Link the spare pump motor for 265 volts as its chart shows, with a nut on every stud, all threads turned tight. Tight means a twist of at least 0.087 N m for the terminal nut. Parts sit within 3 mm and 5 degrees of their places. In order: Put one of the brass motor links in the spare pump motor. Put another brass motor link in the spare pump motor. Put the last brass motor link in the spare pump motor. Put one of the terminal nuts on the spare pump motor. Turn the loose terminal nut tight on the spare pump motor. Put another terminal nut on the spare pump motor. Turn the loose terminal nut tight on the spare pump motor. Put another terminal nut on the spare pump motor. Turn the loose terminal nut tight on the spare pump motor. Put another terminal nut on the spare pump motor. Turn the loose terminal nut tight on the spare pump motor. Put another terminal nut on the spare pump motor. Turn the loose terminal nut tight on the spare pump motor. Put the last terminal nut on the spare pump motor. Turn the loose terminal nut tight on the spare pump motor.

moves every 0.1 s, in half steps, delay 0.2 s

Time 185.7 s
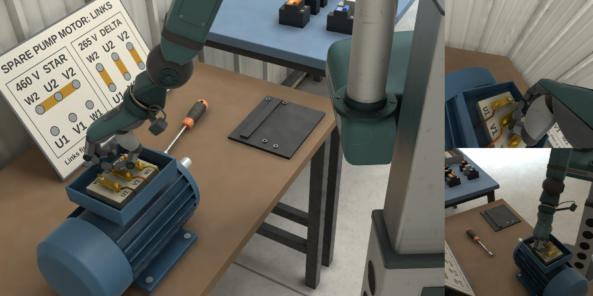C539 R435663441495600492400496509000t519536606i519557608m506544571e514537447

R500500500t491501500i509498500
Rt491502500i509496500
Ri505496500
Rt499504500i499495499
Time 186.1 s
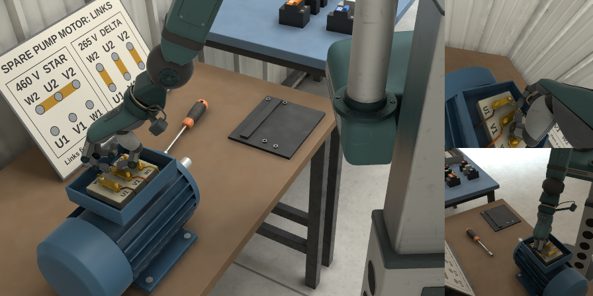C539 R435663441495600492400496509004t514534605i523561608m506544571e514537447

Rt504506499i496493498
Rt505507499i496493498
Rt505505499i497496499
hold
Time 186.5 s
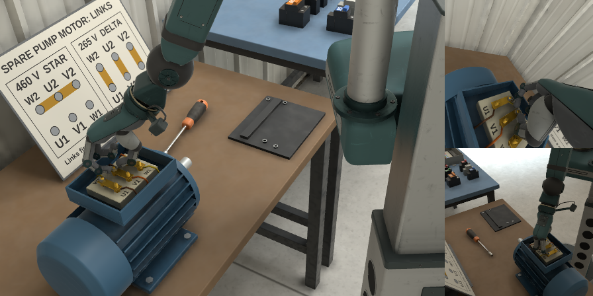C539 R435663441495600492400496509000t510537605i526555607m506544571e514537447

Rt505504498i497497498
Ri497497498
Rt506504497i497497497
Ri496497498
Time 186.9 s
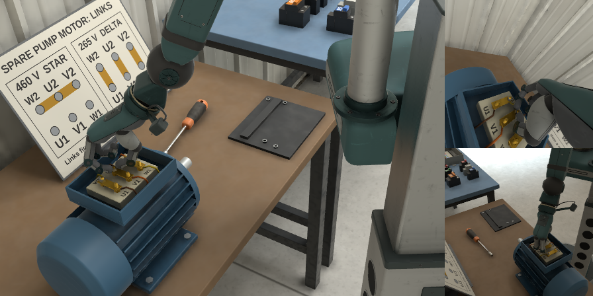C539 R435662441495600492400496509000t512537607i524555609m506544571e514537447

Rt505504497
Rt504505497
hold
Rt502499499i499502499
